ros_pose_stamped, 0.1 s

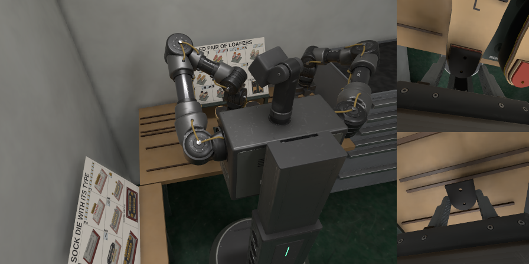R 546 -379 74, 1 0 -100, -2 -100 0, 48. L 312 64 180, 0 0 -100, -2 -100 0, 64. Base. Camera -546 327 1057, 71 -8 -70, -19 -98 -7
right_pose: {position: {x: 0.5463, y: -0.3788, z: 0.0740}, orientation: {x: 1.000, y: -0.009, z: 0.007, w: 0.000}}
right_gripper: {position: 0.0485}
left_pose: {position: {x: 0.3117, y: 0.0638, z: 0.1802}, orientation: {x: -1.000, y: 0.009, z: 0.000, w: 0.001}}
left_gripper: {position: 0.0637}
base: {forward: 0.0000, left: 0.0000, turn_left: 0.000}

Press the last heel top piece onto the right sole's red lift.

right_pose: {position: {x: 0.5137, y: -0.3363, z: 0.0993}, orientation: {x: 1.000, y: -0.009, z: 0.003, w: -0.001}}
right_gripper: {position: 0.0387}
left_pose: {position: {x: 0.3152, y: 0.0678, z: 0.1928}, orientation: {x: -1.000, y: 0.010, z: 0.000, w: 0.000}}
base: {forward: 0.0002, left: 0.0000, turn_left: 0.000}
